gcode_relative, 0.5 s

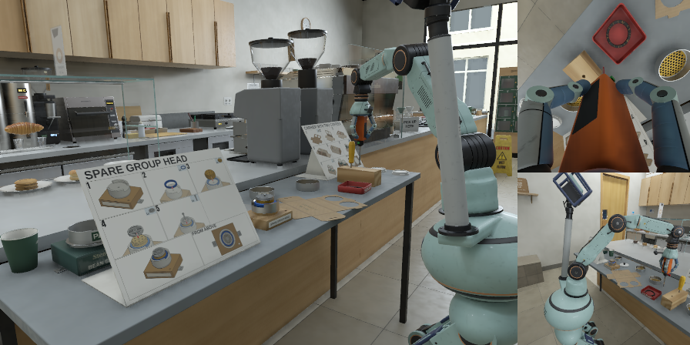R 493 -250 232, 0 0 -100, 88 48 0, 41, tips 0 -28 145, 23 13 144, -28 16 145. Base. Camera -464 1161 400, 75 -64 -19, -65 -76 -3

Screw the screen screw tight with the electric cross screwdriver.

G91 G1 X-10.8 Y119.5 Z4.1 A0.0 B0.0 C0.0 S26.7
